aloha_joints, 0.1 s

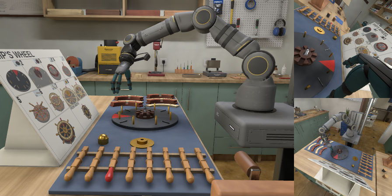R joints 29 44 12 69 32 69 -92, 557 -77 111, -6 5 -100, 49 87 1, 81, tips 13 -10 103, 18 87 105, 4 88 105. Torso joints 579. Base. Camera 450 808 268, 1 -98 -21, -100 -2 1
[0.506, 0.773, 0.213, 1.206, 0.555, 1.197, -1.606, 1.00, 0.013, -0.010, 0.103, 0.018, 0.087, 0.105, 0.004, 0.088, 0.105, 0.579, 0.000, 0.000, 0.000]

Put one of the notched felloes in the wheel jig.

[0.523, 0.759, 0.209, 1.231, 0.563, 1.184, -1.608, 0.93, 0.013, -0.003, 0.104, 0.018, 0.080, 0.105, 0.004, 0.079, 0.105, 0.579, 0.000, 0.000, 0.000]
